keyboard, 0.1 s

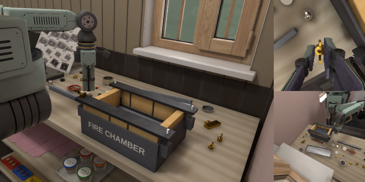R -174 330 770, 0 100 0, 32 0 -95, 15. Base. Camera 463, 2 41 91, 100 -6 0

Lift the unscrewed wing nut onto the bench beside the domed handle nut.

> a4 f6 s2 q7 x15
